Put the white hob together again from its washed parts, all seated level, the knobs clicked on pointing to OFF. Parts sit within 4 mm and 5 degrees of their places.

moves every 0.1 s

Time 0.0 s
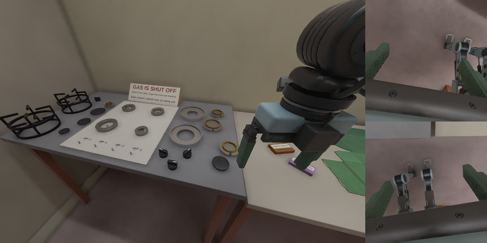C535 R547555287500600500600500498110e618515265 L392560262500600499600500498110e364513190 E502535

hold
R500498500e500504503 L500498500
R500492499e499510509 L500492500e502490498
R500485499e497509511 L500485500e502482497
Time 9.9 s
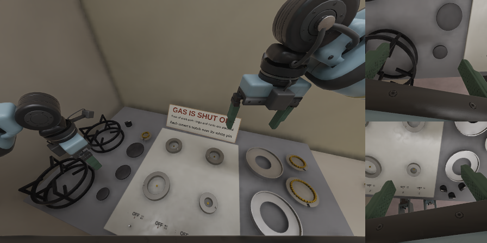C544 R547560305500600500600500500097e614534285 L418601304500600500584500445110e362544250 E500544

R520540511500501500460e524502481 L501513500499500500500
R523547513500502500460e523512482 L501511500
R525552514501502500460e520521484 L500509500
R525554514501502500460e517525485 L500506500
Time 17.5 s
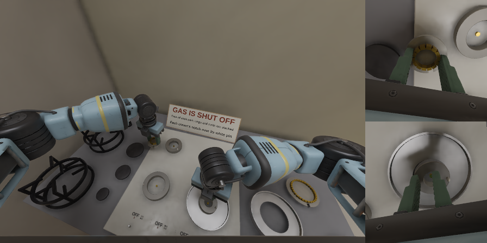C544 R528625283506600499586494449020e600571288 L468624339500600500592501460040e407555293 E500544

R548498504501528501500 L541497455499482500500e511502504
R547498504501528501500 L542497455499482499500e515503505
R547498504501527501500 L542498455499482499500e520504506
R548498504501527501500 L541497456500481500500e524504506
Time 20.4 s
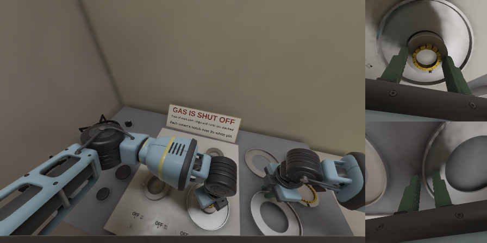C544 R582633287500600500493500400020e643560244 L525630279500600499590500543054e450568296 E500544

hold
hold
hold
hold
R500499500 L500500500
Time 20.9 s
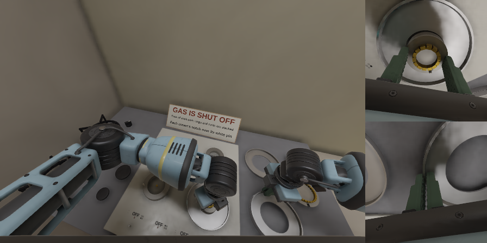C544 R582633287500600500493500400005e643560244 L525630279500600499590500543054e450568296 E500544

R500491500 L500492500
R498481502500502500500 L496484501500500500510
R490470509500507501500 L479482502500502500500e481486506
R478465518499513501500e491496526 L460486503500504500500
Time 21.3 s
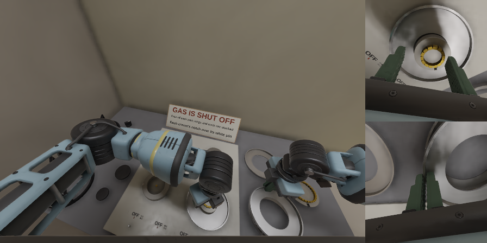C544 R579623290499600500485500401005e642558245 L518624279500600499591500542064e445565298 E500544

R465473528499516501500 L446492505500504500500
R455485537499516500500 L439498505500504500500
R451496539499517500500 L438503505500504501500
R451500539499517501500 L438503505500505501500
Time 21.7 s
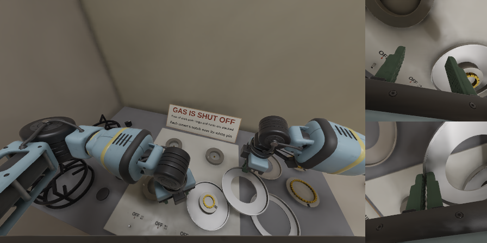C544 R563618303498600499463499407005e630562266 L496623281500600500593500537064e420562296 E500544

R452502540499517501500 L438503504500505500500e436491480
R451502540499517501500 L438504504500504500500e436489474
R451502539499517501500 L438504505500504501500e438489467
R451502540499517501500 L437503506500505501500e440489460
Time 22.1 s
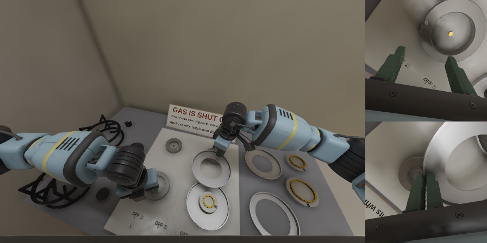C544 R539619323496600497438496422005e609567285 L465625283500600500596500529064e392558285 E500544

R451502540500517501500 L438503505500505500500e444489454
R451504540500517501500 L438504504500504500500e449490449
R452502540500517501500 L438503505500504501500e457489447
R455502538499516501500 L441503505500504501500e464489447
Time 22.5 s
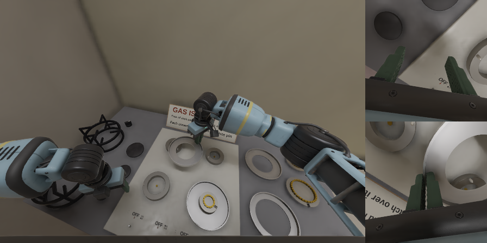C544 R517620340495600497420494441005e584568296 L438626285500600500597500522064e369553262 E500544

R462502533499513501500 L450503504500504500500
R471502525500510501500 L461502503500503500500
R482501517501506501500 L476501502
R492500509501503501500 L489500501
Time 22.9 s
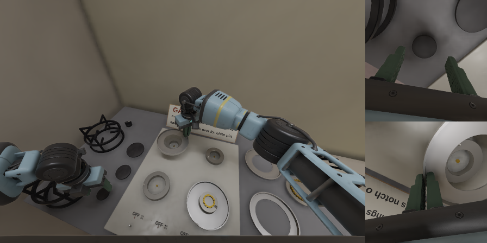C544 R506621350494600496413493452005e565565299 L424627286501600500598500519064e361551246 E500544

R498501504 L496501501500500501500
hold
L500500500
hold
hold
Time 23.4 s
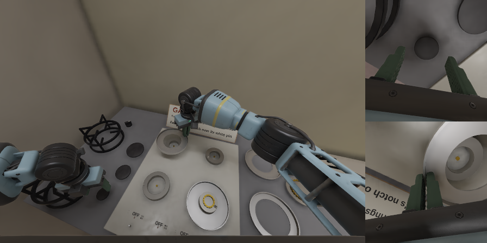C544 R505622351493600497412493452005e563565299 L422627286500600500598500519064e360551246 E500544

hold
R503508502499500500500
R504517504499500499500 L500501500
R503522503 L501508499
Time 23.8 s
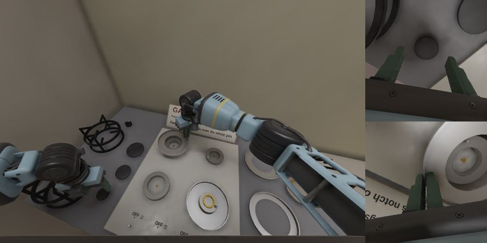C544 R506627352494600496412493453005e562566298 L422627286500600500598500519064e360551246 E500544

R501522501 L501516499
R501519500 L501520499500501500500
R500514500 L500521499
R500508500 L500515500
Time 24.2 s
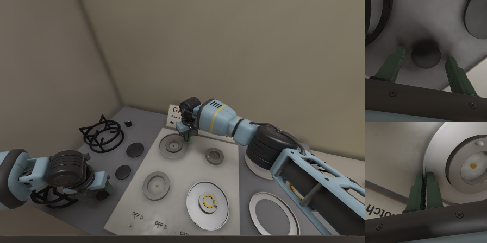C544 R507634352494600496412493452005e560570297 L423635286500600499598500518064e361554247 E500544

R500505500500500500510 L500507500501500500465
R500502500500500500509 L500502500
hold
hold
R500499500 L500499500
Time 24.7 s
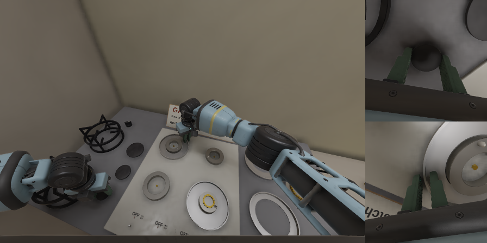C544 R506635352494600496412493452014e560571297 L423637286500600500598500518044e362554248 E500544

R500491500500499500500 L501493500
R504482499500497500540 L504485500
R521480495500488500540 L517480498
R540483491500479500540 L532479497e511495526
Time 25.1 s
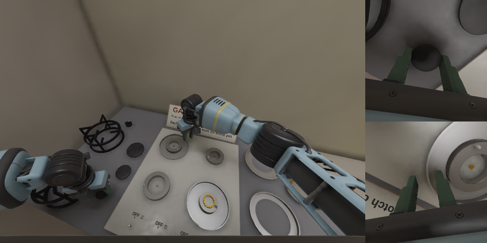C544 R510629351495600496417494445035e566568298 L426632286500600500598500518044e362553249 E500544

R554490488500474501540 L546483497
R561496486500471501529 L554488496499500500500
R562498485500470501500 L556492495
R561498485500470501500 L556493495
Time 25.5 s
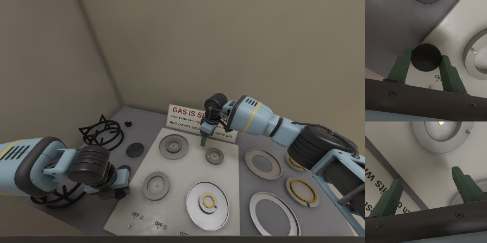C544 R535626345496600495447494415079e592567293 L448626284499600500598501518044e374555269 E500544

R562499485500471501500 L556494495e547507546
R562500485500471501500 L557494495e552504543
R562500485501470501500 L557494495
R562499485501470500500 L557494495
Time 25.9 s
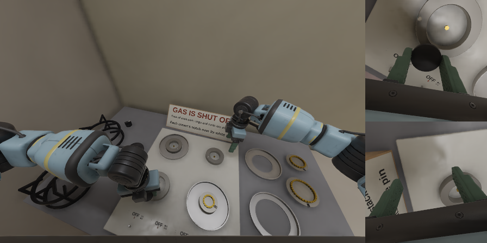C544 R563625338497600495489495401079e613565283 L473623282499600500598501518044e397558288 E500544

R562499485501470500500 L556495495
R561499485500470500500 L556494495e558503520
R562499485501470500500 L556494495e558501515
R562499486501470501500 L556494495e557501510
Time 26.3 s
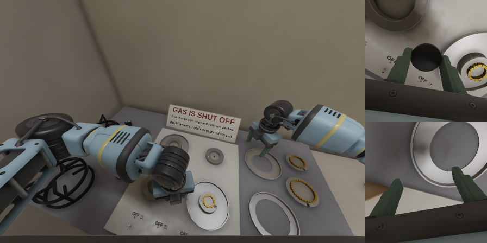C544 R590625332499600496534497406079e629561269 L498621280499600500598501518044e423560297 E500544

R562500485501470500500 L554495495e555502506
R562499486502470500500 L551494496e551500502
R561499485502471500500 L542495497e541500499
R559498486502472500500 L531496498e530499497
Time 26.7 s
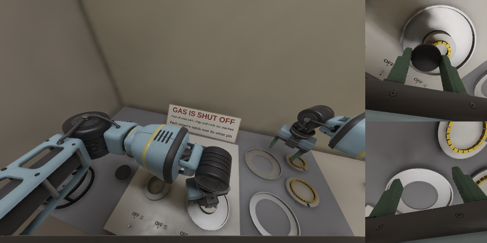C544 R617624325499600498571499430079e639557254 L519618278499600500598501518044e445560299 E500544

R550500488501475500500 L518499498e517500498
R538500491501481500500 L509499499
R523500494500489500500
R512499498500495499500 L501499501
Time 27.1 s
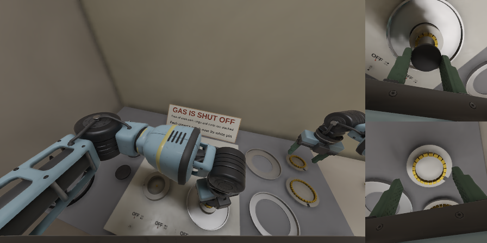C544 R635624321499600499588500453079e642554247 L525618278500600500598500518044e451560298 E500544

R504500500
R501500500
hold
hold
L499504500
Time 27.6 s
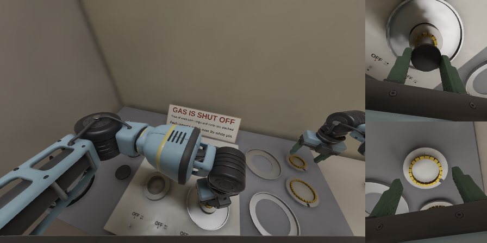C544 R636624321500600499589499454079e642554247 L525618278500600500598500518044e451560298 E500544

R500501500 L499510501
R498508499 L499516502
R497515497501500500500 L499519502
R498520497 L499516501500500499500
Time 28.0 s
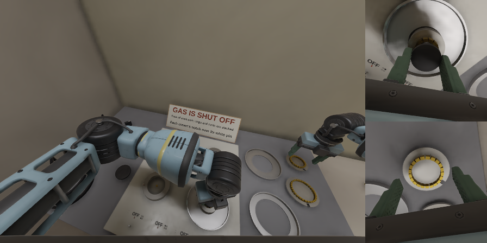C544 R635627320500600500589500454079e642555247 L525625278500600500598500518044e450563297 E500544

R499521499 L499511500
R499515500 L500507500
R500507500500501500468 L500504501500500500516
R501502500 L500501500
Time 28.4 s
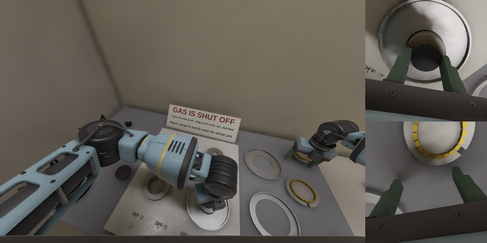C544 R635633320500600500589500454079e642557247 L525628279501600500598499518045e449565297 E500544

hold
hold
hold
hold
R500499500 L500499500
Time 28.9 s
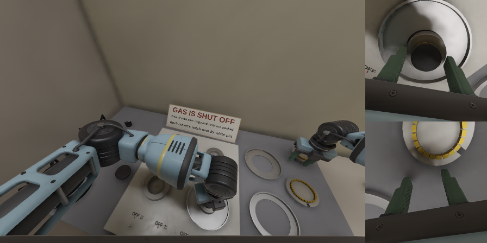C544 R635634320500600500589500454047e642557247 L525628278500600500598500518060e449566297 E500544

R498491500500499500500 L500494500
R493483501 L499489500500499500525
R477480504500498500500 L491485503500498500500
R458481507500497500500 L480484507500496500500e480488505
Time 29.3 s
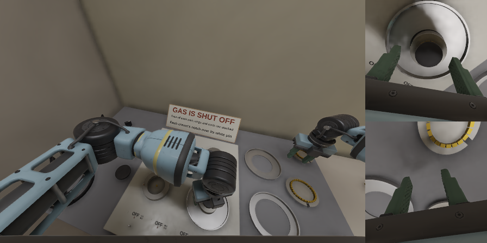C544 R628627321500600500590500456047e642556248 L522623279500600500598500520084e447564298 E500544

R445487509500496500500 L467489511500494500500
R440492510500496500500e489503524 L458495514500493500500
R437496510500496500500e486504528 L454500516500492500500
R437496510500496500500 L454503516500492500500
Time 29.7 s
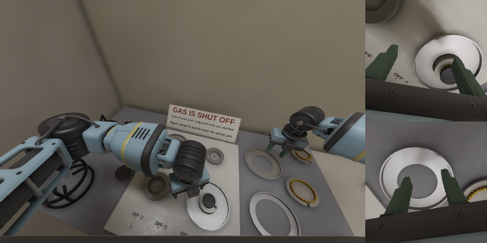C544 R601624325500600501592500461047e637557257 L503621285501600500595499531085e430560298 E500544

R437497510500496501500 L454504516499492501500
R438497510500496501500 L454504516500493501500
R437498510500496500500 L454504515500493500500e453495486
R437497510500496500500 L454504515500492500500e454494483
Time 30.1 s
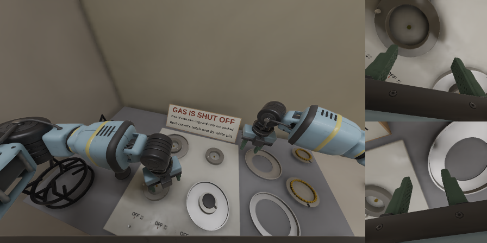C544 R574622329500600501594500467047e627561271 L483623292501600500591499542085e408560293 E500544

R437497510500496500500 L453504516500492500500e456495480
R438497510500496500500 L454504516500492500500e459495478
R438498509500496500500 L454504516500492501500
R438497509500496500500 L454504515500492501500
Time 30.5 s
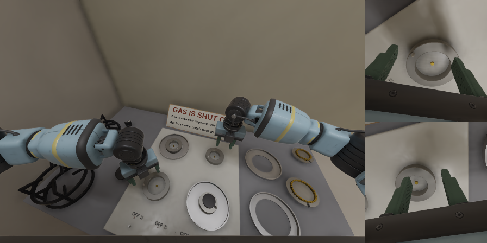C544 R550621333500600500596500472047e609563286 L465624298500600500586500551085e390557283 E500544

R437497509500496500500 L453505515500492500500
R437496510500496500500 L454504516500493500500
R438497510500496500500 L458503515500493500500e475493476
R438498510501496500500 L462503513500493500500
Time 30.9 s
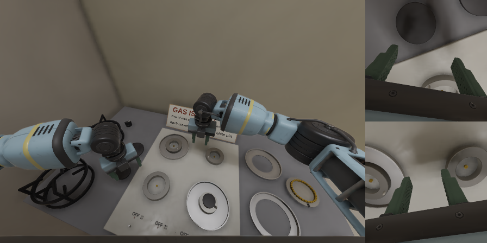C544 R519620338500600500598500479047e586564296 L443626305501600500579500562085e377556272 E500544

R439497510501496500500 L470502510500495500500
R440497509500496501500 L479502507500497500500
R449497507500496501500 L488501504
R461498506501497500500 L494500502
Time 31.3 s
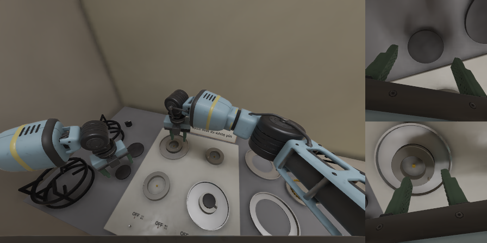C544 R497619341500600499599500484047e560562299 L435627308501600500576500565085e372555266 E500544

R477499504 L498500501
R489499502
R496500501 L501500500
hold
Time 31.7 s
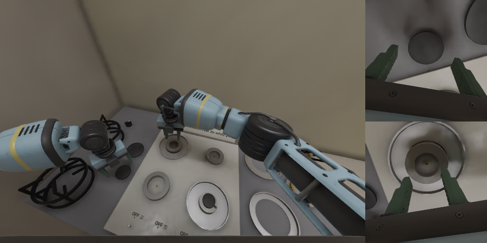C544 R489619342500600500599500485047e552561299 L435627308501600500576500565085e372555266 E500544

hold
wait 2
R510500499500501500500
R522501498500502500532
R538502497500504500500
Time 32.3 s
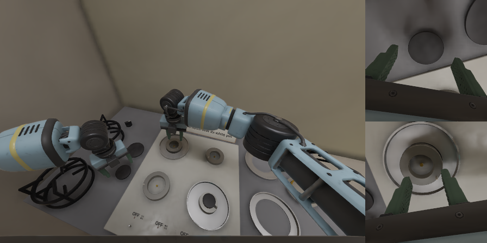C544 R494619342500600501599500483048e558561299 L435627308501600500576500565085e372555266 E500544

R551502496500505500500
R560502495499506501500
R564502494499507501500
R566503494499507500500
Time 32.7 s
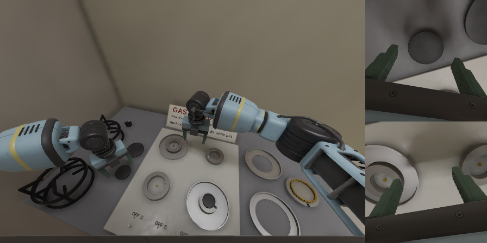C544 R515620340499600500597501476079e583563297 L435627308501600500576500565085e372555266 E500544

R565503494500507500500
R565503494500507500500
R566502494499507499500
R565502494499507500500
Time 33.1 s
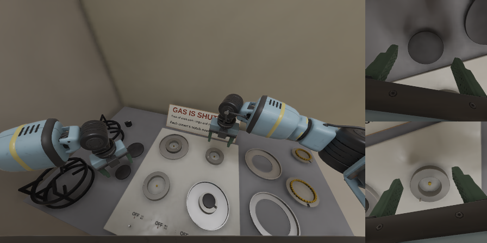C544 R544621337499600501594501466079e606563288 L435627308501600500576500565085e372555266 E500544

R564503494500507500500
R565503494500507500500
R566502494499507500500
R565502494499507500500
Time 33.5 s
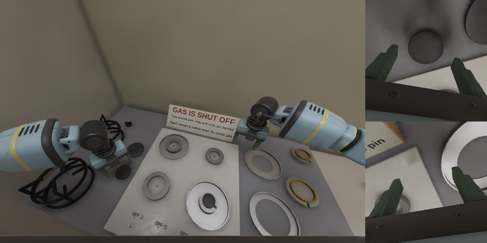C544 R577622335499600500589501454079e624561275 L435627308501600500576500565085e372555266 E500544

R565503494500507500500
R566503494500507500500
R565503494500507500500
R565502494500507499500
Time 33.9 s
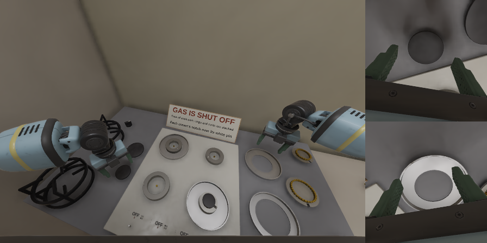C544 R606623332499600500584501445079e634559262 L435627308501600500576500565085e372555266 E500544

R565502493500507499500
R565502494500506500500
R563502494500506500500
R553502495500506500500e504495493
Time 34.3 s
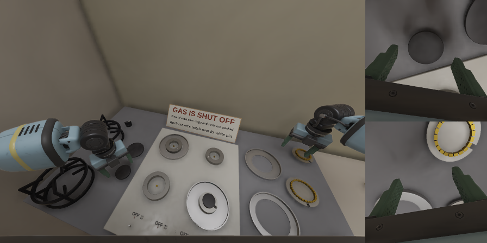C544 R634624329499600500578501437079e639557254 L435627308501600500576500565085e372555266 E500544

R542502496500505499500
R527500498
R514501498
R505501499500501500500
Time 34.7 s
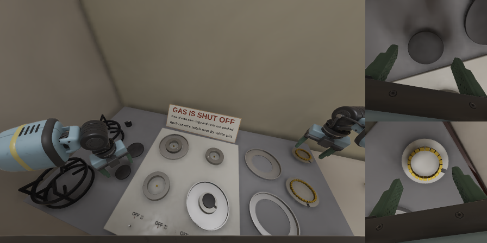C544 R647624328500600500575500434079e639556253 L435627308501600500576500565085e372555266 E500544

hold
hold
R501506504
R502514506
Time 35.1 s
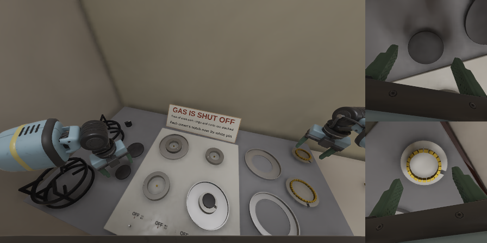C544 R648625328500600500574500433079e639557254 L435627308501600500576500565085e372555266 E500544

R501520505500499499500
R501521502
R500515500
R501507500500500500468
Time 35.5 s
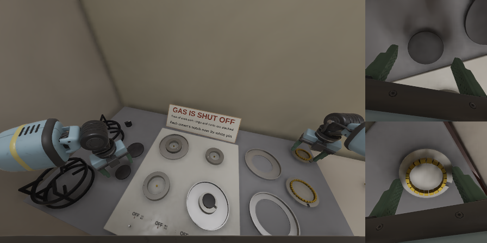C544 R648633330500600500575500434079e637560257 L435627308501600500576500565085e372555266 E500544

hold
hold
hold
R499499500
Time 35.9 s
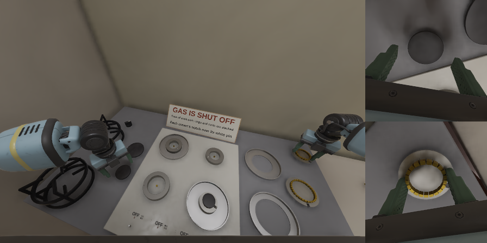C544 R648634330500600500575500434060e637560257 L435627308501600500576500565085e372555266 E500544

R498492500
R494483501
R477479502500498500500
R459480503500497500500
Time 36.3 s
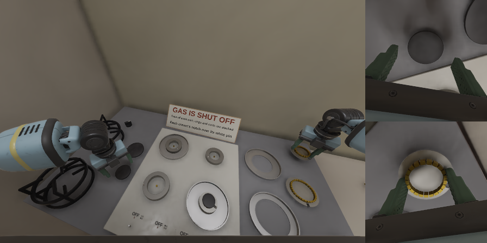C544 R641627331500600500576500435060e638558256 L435627308501600500576500565085e372555266 E500544

R446486505500497500500
R440492506500496500500
R437496505499496501500
R437497505500496501500e490501518
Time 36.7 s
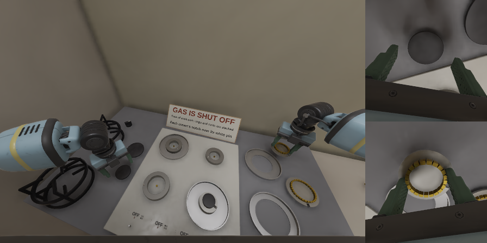C544 R615624332500600500580500439060e636559259 L435627308501600500576500565085e372555266 E500544

R437497505500496500500
R437497505500496500500
R437497505500497500500
R438497505500497500500
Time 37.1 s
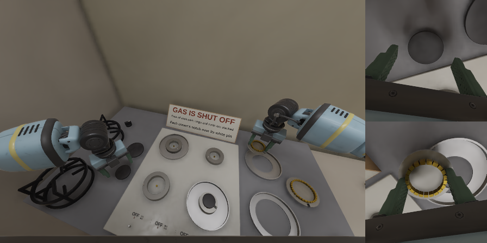C544 R587623334501600500583499444060e629560269 L435627308501600500576500565085e372555266 E500544

R437497505500496501500
R437498505500496501500
R438497505500496500500
R438497504500496500500
